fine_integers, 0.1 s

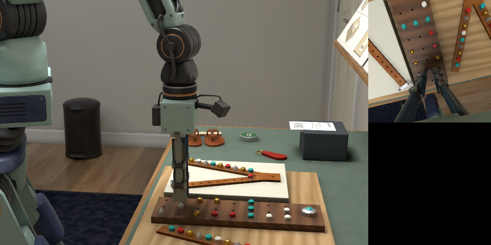R 338 -298 67, 1 -1 -100, -33 -94 0, 20. Base. Camera 119 -1340 498, 20 94 -27, 98 -21 0
33805,-29848,6689,30914,-5218,190,1988,0,0,0

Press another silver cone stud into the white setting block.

33845,-29857,6703,30901,-5204,139,1988,-7,5,0
